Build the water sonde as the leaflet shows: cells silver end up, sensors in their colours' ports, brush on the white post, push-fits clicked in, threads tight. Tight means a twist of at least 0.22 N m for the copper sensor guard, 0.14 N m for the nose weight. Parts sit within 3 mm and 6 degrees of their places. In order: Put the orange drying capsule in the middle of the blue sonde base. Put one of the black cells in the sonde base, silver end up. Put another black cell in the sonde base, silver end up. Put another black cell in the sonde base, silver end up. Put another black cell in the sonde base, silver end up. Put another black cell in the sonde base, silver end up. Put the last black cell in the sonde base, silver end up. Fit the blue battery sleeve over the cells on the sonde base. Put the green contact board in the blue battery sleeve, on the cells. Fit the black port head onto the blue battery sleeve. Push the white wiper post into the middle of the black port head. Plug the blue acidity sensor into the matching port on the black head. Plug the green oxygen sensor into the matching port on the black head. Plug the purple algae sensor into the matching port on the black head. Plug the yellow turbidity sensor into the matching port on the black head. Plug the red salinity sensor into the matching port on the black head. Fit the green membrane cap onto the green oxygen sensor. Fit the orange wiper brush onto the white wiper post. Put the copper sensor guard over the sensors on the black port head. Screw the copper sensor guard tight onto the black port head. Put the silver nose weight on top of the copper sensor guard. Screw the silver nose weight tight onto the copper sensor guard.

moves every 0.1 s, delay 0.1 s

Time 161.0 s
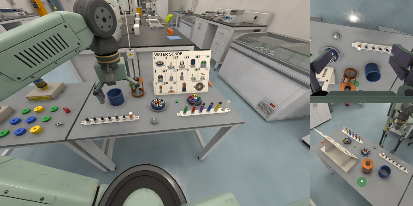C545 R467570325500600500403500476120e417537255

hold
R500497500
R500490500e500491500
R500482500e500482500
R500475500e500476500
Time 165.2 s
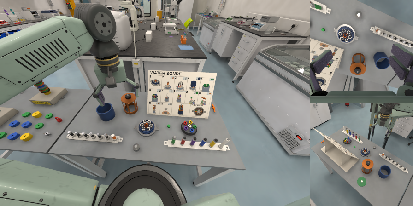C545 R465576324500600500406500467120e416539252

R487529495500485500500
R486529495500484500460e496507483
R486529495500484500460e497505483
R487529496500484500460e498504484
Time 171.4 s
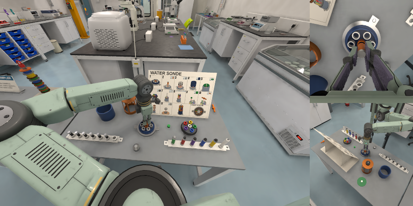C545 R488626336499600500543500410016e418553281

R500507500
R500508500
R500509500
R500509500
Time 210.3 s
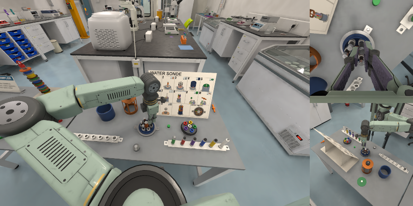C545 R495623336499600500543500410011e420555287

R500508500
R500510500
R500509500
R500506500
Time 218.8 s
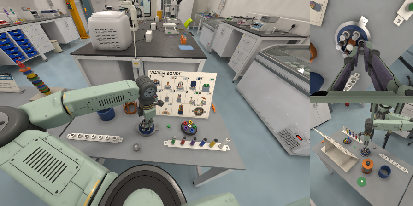C545 R492622329499600502543503410012e416556279

R500507501
R500507500
R501508500
R501510500
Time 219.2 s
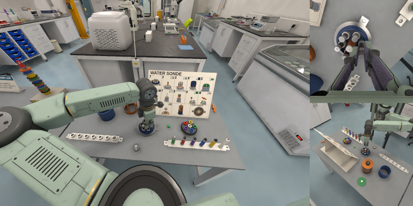C545 R492625329499600502543503410012e416557280

R500509500
R500506500
hold
R500501500
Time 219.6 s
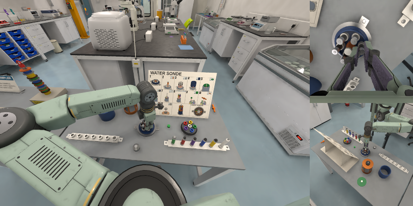C545 R492627329499600502543503410012e416558280

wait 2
R500500500500500500510
R500499499500500500504
R500493499
R500485500
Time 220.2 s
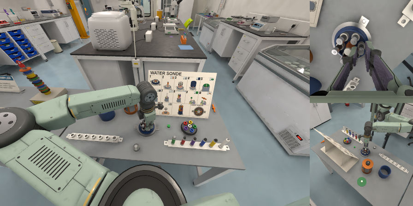C545 R492627329499600502543503410017e416558280

R496477502500501500500
R490474504500503500500
R478478510500506500500
R466485515499509500500
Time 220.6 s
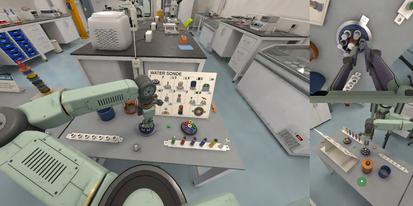C545 R489618330499600503540503408016e415555276

R459489518499511500500
R457490519499511500540
R457491518500511501540
R456493519500512501540
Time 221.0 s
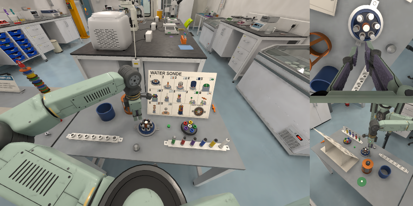C545 R470613339500600501524501403021e412558269

R456495519500512501540
R456498519500512500540
R455499520500512500540
R456500519500512501540
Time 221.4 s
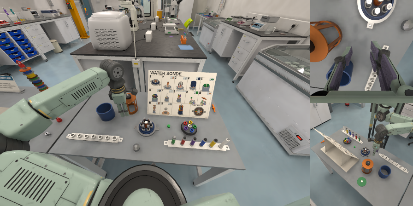C545 R452611347500600501507501400055e411561266

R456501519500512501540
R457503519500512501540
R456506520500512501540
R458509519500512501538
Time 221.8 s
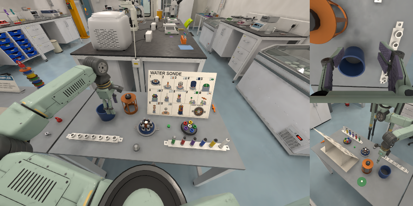C545 R436612354500600501491501400086e411564268

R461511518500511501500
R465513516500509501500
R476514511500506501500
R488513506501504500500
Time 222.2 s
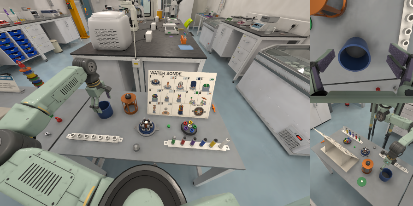C545 R420617360500600500477500403120e411567272

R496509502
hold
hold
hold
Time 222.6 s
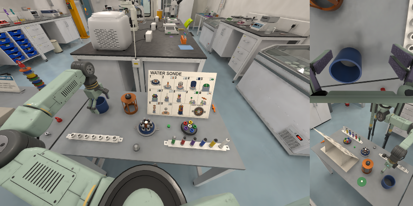C545 R419620361500600500475501403120e411569272

R495498506500498501500
R488497512500496501500
R481496520500493500500
R475495526500492500500
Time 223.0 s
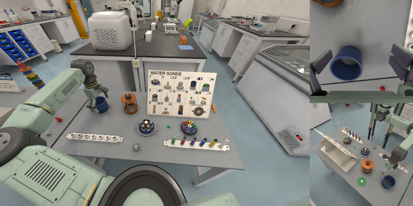C545 R415619365500600500478500402120e413568276

R473495528500491500500
R474497526500492501500
R481503518500494501500
R490508510501496501500
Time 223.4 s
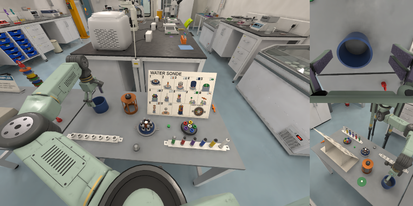C545 R405617375500600500490500400120e418567288

R496508504
hold
hold
hold
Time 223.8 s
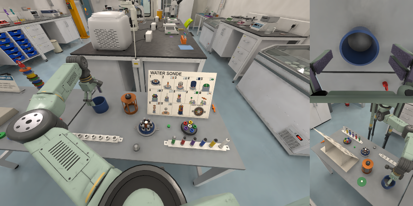C545 R403620377500600500493500400120e418568288

R497503503
R495507505
R496512504
R498516501
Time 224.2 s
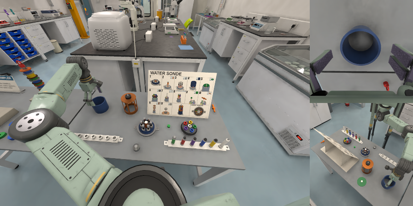C545 R402621378500600500492500400120e419570290

R499520500
R500524500
R500526500
R500524500
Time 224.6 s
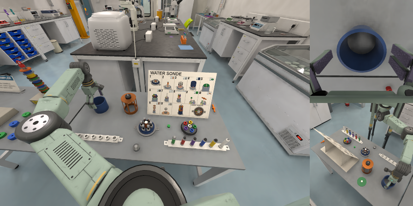C545 R402630378500600500492500400120e418574289

R500520500
R500516500
R500510500
R500506500
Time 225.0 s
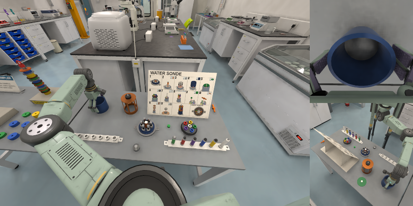C545 R402638378500600500493500400120e418578289

R500503500
hold
hold
R500500500499500500460
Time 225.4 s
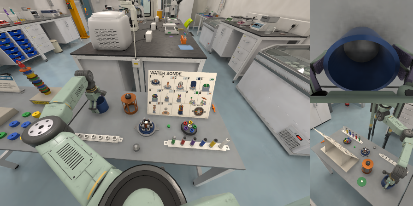C545 R402639378500600501493500400120e418578289

R500500500499500500460
R500500500500500500460
R500499500500500500460
R500499500500500500460
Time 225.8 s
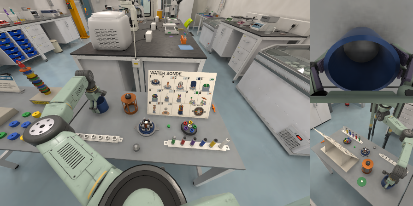C545 R402639378500600500493500400106e418578290

R500500500500500500460
R500500500500500500490
R500500500500500500490
R501495499500500500490
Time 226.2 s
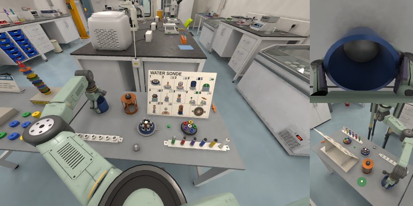C545 R402639378500600500492500400098e418578290

R503485498
R511472495
R524462489500499500500
R533458484500498500500
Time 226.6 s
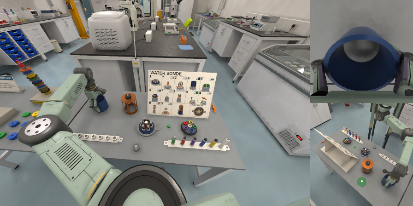C545 R405632377499600500493500400098e417573286

R537457482500498499500
R537458482499498499500e496484485
R538458482499498499500e498482488
R539461481499498499500
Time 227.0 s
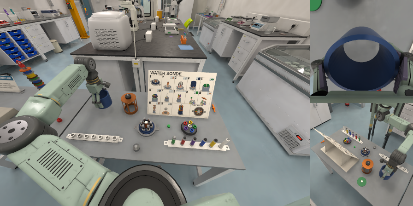C545 R420614370499600501496500400098e414565279

R541464480499498499500
R545473478499497499500
R550486477500497499500
R552496475500497499500
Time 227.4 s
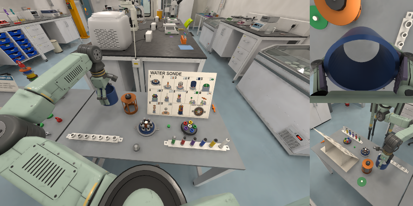C545 R440601360499600501500501400098e414558275

R554499474499497499500
R554501474499497499500
R553504475499497499500
R553510475500497499500
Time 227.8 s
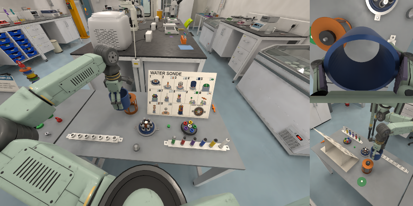C545 R459602350499600500504500400098e414556274

R551518476500497499500
R548525477500498499500
R546527478499498499500
R540532482499498499500
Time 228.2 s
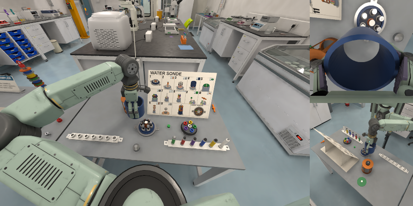C545 R479610340499600500508501400098e416557278

R525538489
R512539495500499499500
R504532498
R501519500
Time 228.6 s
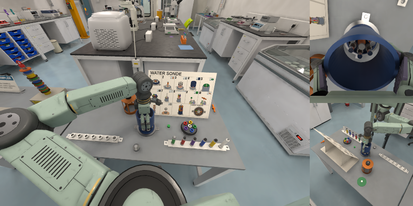C545 R488625336499600500510500400098e416562282

R500509500
hold
hold
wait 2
R500502499
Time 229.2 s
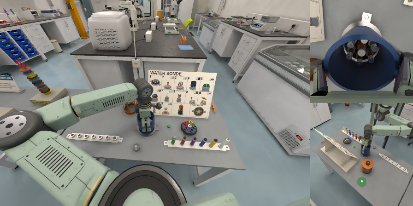C545 R488629336500600500510500400098e416563282

R500505499
R500506500
R499506500
R499508500
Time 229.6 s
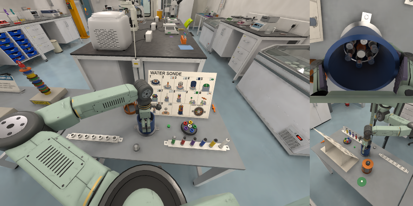C545 R488631336500600500510500400098e416564282

R500510500
R501510500
R500509500
R500510500
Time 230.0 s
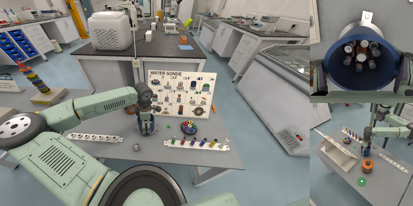C545 R488634336500600500510500400098e416566283

R500513500
hold
hold
R500504500
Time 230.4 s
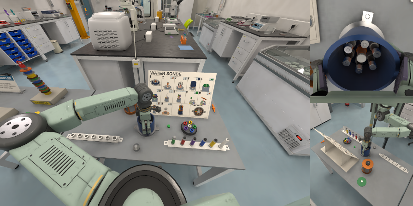C545 R488635337500600501510501401099e416566283

R500498499
R500496499
hold
hold
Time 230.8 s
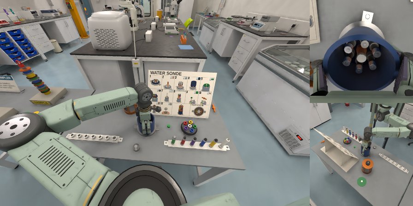C545 R488634336500600501510501401098e416566282

R500497500499501500515
hold
hold
hold
hold
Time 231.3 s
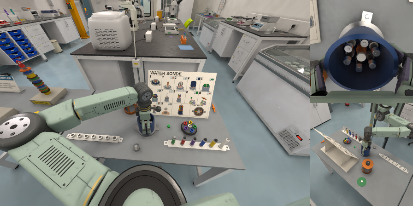C545 R488634336500600500509500400114e416566283

hold
R500498500
R500489500
R500478500
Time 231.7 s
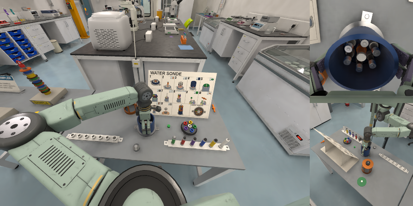C545 R488633336500600500509500400114e416565282

R500463500
R499453502
R494457510
R488467522
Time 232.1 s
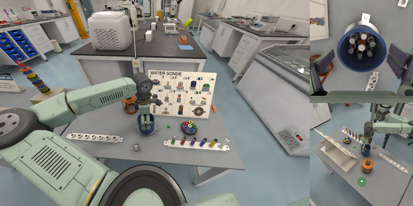C545 R488617337500600500509500400114e417557281

R481477535
R476482545500500500460
R473485549500500500460
R473485549500500501460
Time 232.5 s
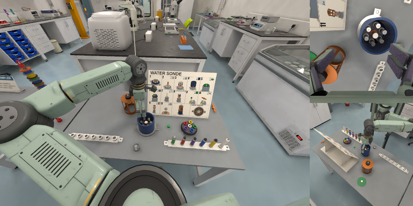C545 R478607354500600499509499400109e420555286

R473484550501500501460
R473485550501500501460
R473487549501500501460
R473487551501500501460
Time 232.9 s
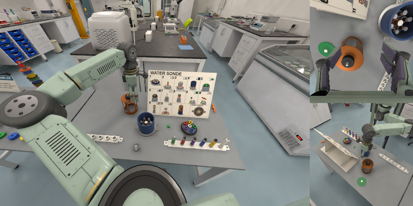C545 R468600374500600499509499400075e427554296

R472492551501499501460
R473498550501500501464
R472505552
R474512549502500501500
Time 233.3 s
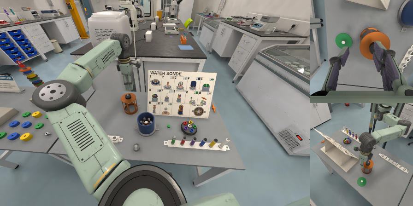C545 R458598393501600498509498400047e438555310

R479521538
R485530526
R492543514501500501500
R497553506
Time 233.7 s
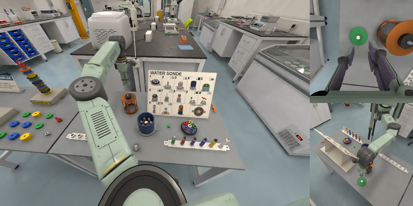C545 R450608407501600499509499400032e447562318

R500557501
R500554500
R500542500
R500529500
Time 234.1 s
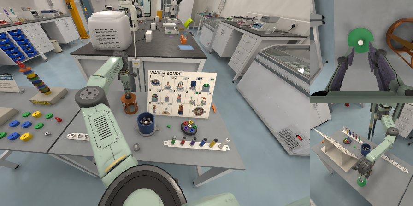C545 R450630407500600500509500400032e443573317

R499514500
hold
hold
hold
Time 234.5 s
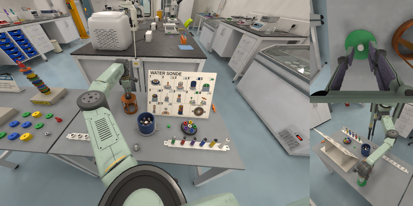C545 R450635407500600500509500400032e443574317

R500505501
R500510501
R500512501
R500510501
R500507500
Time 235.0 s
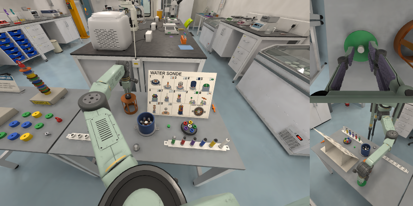C545 R450639408500600500509500400032e443576318

R500504500
hold
hold
R500500500500500500468
hold
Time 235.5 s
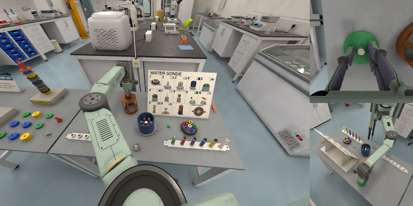C545 R450640408500600500509500400032e443577318

hold
hold
hold
hold
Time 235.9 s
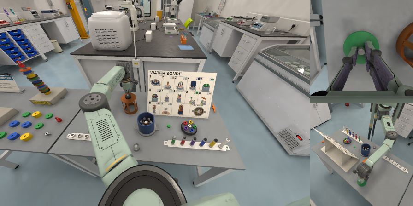C545 R450640408500600500509500400014e443577318

hold
hold
R500498500
R500489500
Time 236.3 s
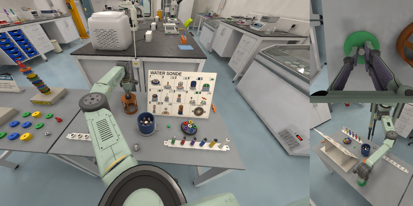C545 R450640408500600500509500400014e443577318

R500477500
R500460500
R500448500
R501442499
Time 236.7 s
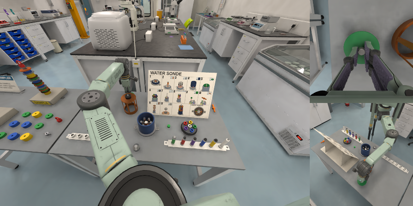C545 R450626408500600500509500400014e444570317

R503444495
R509450484
R516459471
R521465461
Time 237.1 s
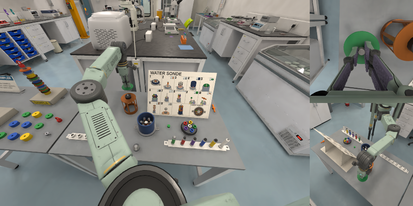C545 R452607403500600501509501400014e441559313

R524470455
R526482452
R528493449
R529501447e476500471
